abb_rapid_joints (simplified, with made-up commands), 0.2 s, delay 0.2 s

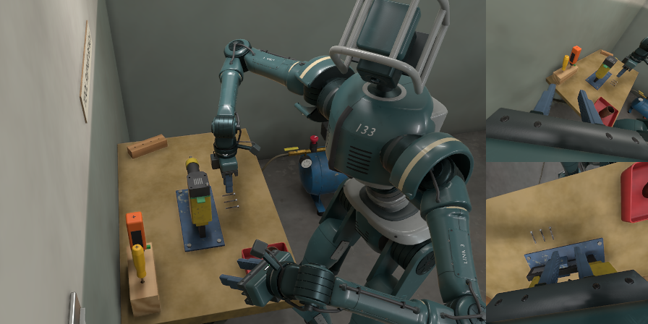R joints 87 73 -106 131 -102 77 -106, 320 -279 139, -1 1 -100, 26 97 1, 28. L joints 50 57 -36 102 108 -61 -38, 517 188 333, 34 -80 -48, -92 -40 1, 44. Torso joints 416. Base. Camera 808 826 1147, -35 -71 -61, -89 45 -1
T_ROB_R: MoveAbsJ [87.2,73.4,-105.8,131.0,-102.0,76.6,-106.2], v10, fine, tool0;
T_ROB_R: g_MoveTo 28.5;
T_ROB_L: MoveAbsJ [49.7,57.4,-35.6,101.9,108.2,-61.2,-37.8], v10, fine, tool0;
T_ROB_L: g_MoveTo 43.6;
Set_torso [415.8];
Set_base [0.0,0.0,0.0];

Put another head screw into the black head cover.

T_ROB_R: MoveAbsJ [78.5,78.1,-115.5,130.3,-117.1,64.5,-106.2], v300, fine, tool0;
Set_base [-0.1,0.1,0.0];
